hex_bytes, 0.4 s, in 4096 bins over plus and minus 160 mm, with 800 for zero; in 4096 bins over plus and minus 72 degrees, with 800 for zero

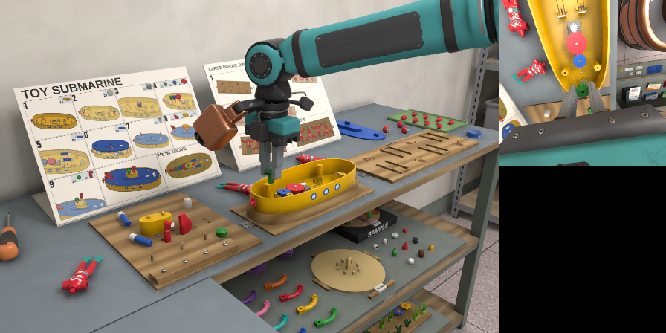R 42 362 866, 0 100 0, 69 0 -73, 21. Base. Camera 460, 0 38 93, 100 1 0

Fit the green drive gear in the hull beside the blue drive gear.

8747FC85D7FF7F67F2FFF800800800
